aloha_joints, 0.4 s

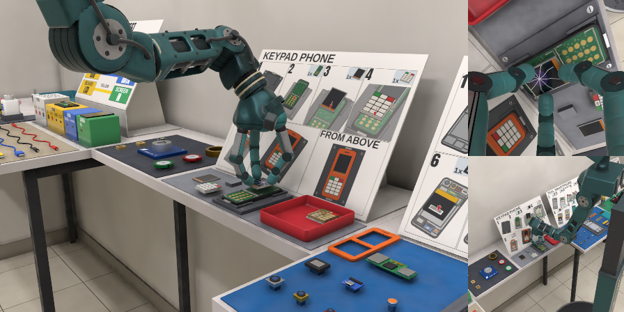R joints 9 13 79 -38 -80 -107, 464 -128 45, 0 0 -100, -18 98 0, 32, tips 0 -23 152, 21 12 151, -23 13 152. Torso joints 812. Base. Camera -263 -535 310, 81 52 -26, 53 -85 -2
[0.155, 0.234, 1.377, -0.664, -1.389, -1.861, 0.22, 0.000, -0.023, 0.152, 0.021, 0.012, 0.151, -0.023, 0.013, 0.152, 0.812, 0.000, 0.000, 0.000]

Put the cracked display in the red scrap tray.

[0.154, 0.234, 1.404, -0.661, -1.411, -1.877, 0.12, 0.000, -0.015, 0.149, 0.016, 0.009, 0.149, -0.013, 0.007, 0.148, 0.812, 0.000, 0.000, 0.000]
